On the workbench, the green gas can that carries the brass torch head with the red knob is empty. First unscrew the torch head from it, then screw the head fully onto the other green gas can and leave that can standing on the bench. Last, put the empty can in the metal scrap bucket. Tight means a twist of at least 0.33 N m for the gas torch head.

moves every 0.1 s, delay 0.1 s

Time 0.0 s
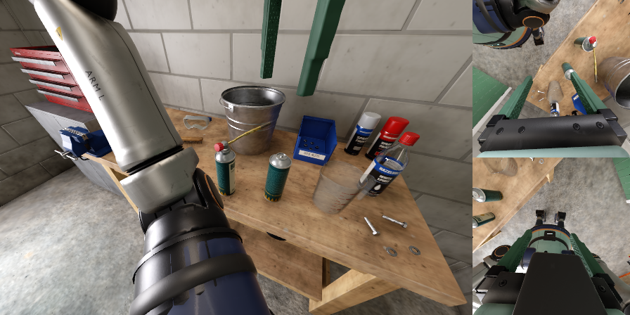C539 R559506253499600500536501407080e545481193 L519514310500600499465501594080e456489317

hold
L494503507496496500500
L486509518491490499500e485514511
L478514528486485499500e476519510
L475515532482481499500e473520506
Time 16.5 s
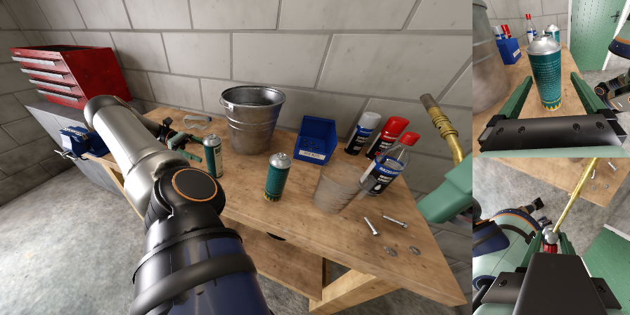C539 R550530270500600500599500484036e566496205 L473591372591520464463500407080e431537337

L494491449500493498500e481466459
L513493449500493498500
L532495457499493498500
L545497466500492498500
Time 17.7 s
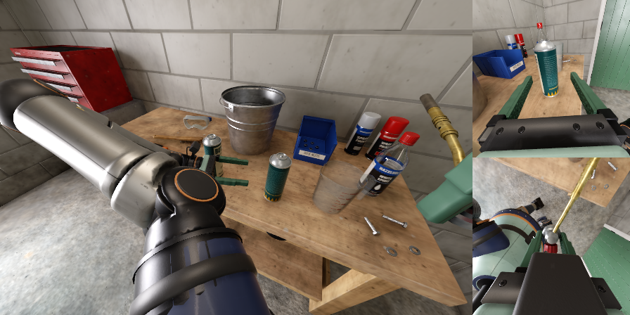C539 R550530270500600500599500484036e566496205 L515588343599511495495500400080e421526317

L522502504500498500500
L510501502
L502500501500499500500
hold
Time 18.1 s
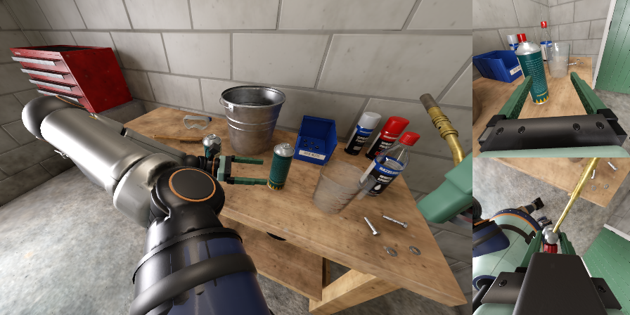C539 R550530270500600500599500484036e566496205 L526589344599511499499500400080e421532321

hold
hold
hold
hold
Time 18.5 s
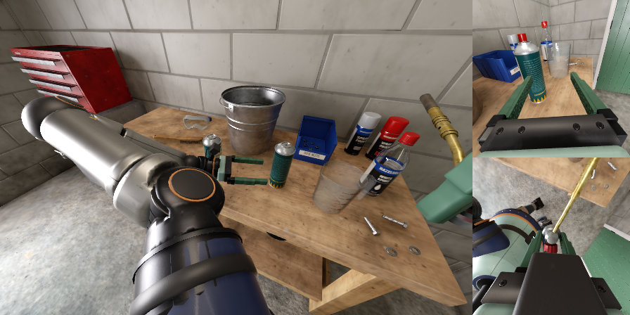C539 R550530270500600500599500484036e566496205 L526589344599511499499500400080e421533321

hold
L504501506499497503500
L508502513499493506500
L511502517499490508500
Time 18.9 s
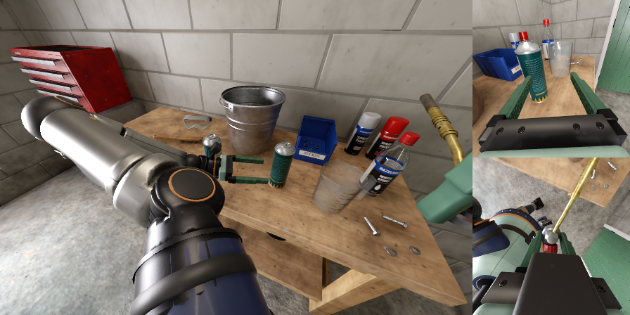C539 R550530270500600500599500484036e566496205 L527589346599514502502499400080e421532321

L511502519499489509500
L511502518499489509500
L512503518499489508500e493525497
L519506515499492506500e496540505
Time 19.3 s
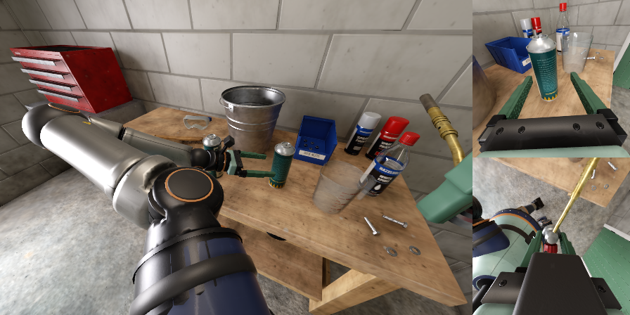C539 R550530270500600500599500484036e566496205 L532590354595527517518499402080e419536320

L526508512500496504500
L530510511500498502500
L530510509e517538523
L527508507e518526522
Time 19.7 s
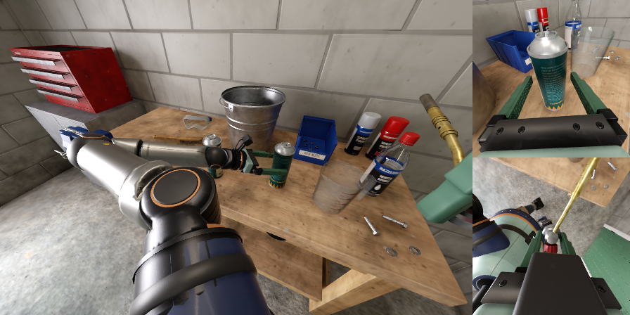C539 R550530270500600500599500484036e566496205 L544594358592532522524500403080e421554325

L521506506
L511504503
L503501501
hold
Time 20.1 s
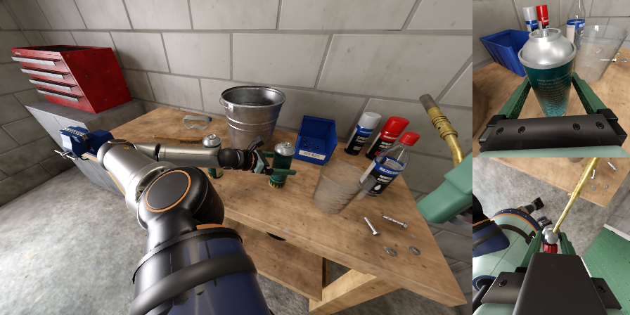C539 R550530270500600500599500484036e566496205 L551596360592532523524500403080e427563333

hold
L500500500500500500460
L500500500500500500460
L500500500500500500460
L500500500500500500460
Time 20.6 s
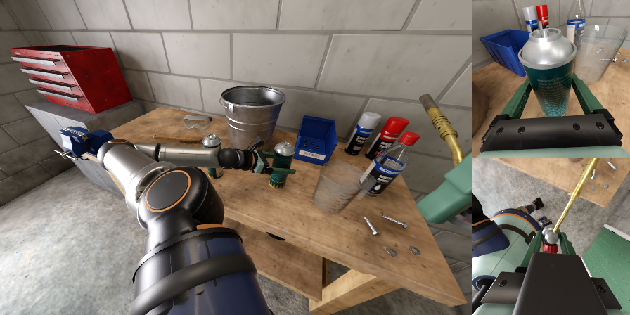C539 R550530270500600500599500484036e566496205 L551596361592532523524500403069e427563333

L500500500500500500490
L500500500500500500490
L500497500500500500490
L499485499500502500500
L499472494500505500500
